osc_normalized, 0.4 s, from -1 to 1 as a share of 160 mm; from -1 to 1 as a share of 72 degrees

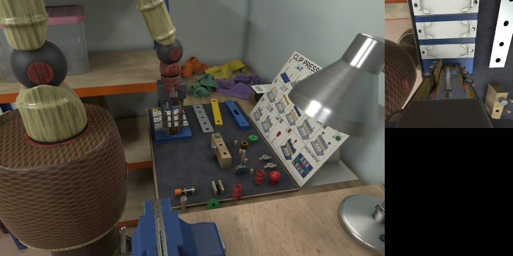R 369 108 9, 0 0 -100, 100 5 0, 33. Camera 309 -720 551, 13 83 -55, 99 -15 0

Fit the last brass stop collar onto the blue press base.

[0.009, -0.120, 0.095, -0.001, 0.001, -0.007, 0.56]
